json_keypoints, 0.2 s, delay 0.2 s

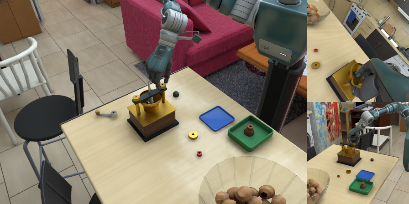R 511 -175 172, -1 -2 -100, 97 22 -1, 15, tips 15 26 124, 15 68 125, 6 43 74, -10 40 65, -22 39 59. Camera 1013 424 796, -45 -59 -67, -76 65 -7
{"arm": {"points": [511.8, -173.5, 292.3, 493.8, -179.3, 172.5, 527.5, -171.6, 172.1], "thumb": [15.1, 25.9, 123.7], "index": [15.5, 67.8, 125.3], "middle": [6.2, 43.1, 74.1], "ring": [-10.3, 40.1, 65.2], "little": [-21.5, 38.8, 59.4]}}

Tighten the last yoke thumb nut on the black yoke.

{"arm": {"points": [512.1, -174.4, 290.4, 499.1, -183.0, 170.4, 524.0, -166.1, 170.3], "thumb": [14.7, 29.9, 124.8], "index": [14.9, 66.1, 125.4], "middle": [6.1, 43.2, 74.7], "ring": [-10.4, 40.2, 65.7], "little": [-21.1, 38.7, 59.1]}}
